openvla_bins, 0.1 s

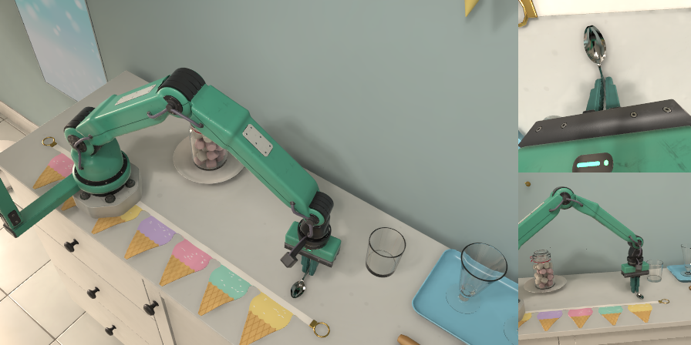R 114 217 1220, 0 67 75, -89 -34 31, 6. Camera 1066, 0 -67 -74

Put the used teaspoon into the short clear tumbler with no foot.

128 128 128 128 128 128 0
